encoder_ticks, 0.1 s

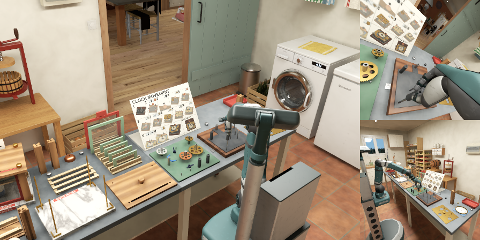R joints 35 4 113 26 0, 483 -282 155, 0 0 -100, 82 -58 0, 8, tips 16 35 124, 21 56 125, 4 59 126. Torso joints 471. Base. Camera -564 890 1186, 66 -53 -53, -61 -79 3
2450,2094,3333,2343,2044,8,16,35,124,21,56,125,4,59,126,471,0,0,2048

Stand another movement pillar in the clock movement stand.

2447,2092,3343,2327,2013,0,15,45,121,20,52,123,5,53,123,471,0,0,2048
